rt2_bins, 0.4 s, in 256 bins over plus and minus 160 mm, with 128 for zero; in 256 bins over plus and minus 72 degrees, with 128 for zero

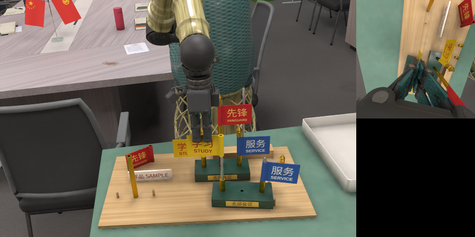R 875 -37 231, 0 0 -100, -100 8 0, 1. Base. Camera 1744 -5 765, -87 -9 -48, -6 99 -8

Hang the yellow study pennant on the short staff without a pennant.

0 128 128 122 128 128 128 255 128 128 128
